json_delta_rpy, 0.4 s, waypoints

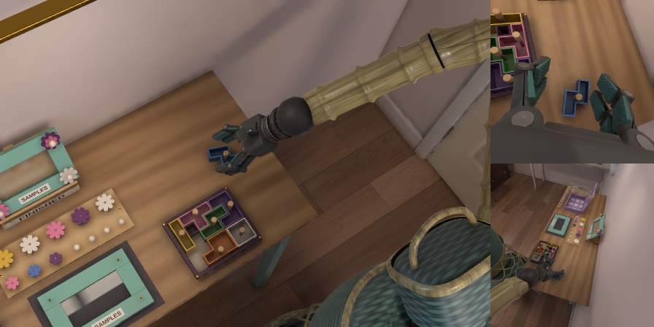R 599 148 101, 18 60 -78, 96 -28 0, 75. Camera 19 475 1532, 34 -23 -91, -37 -92 10

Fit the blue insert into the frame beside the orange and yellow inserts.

{"arm": {"position": {"x": 23.5, "y": -18.2, "z": -19.7}, "rotation": {"roll": -0.6, "pitch": 0.0, "yaw": 3.2}}}
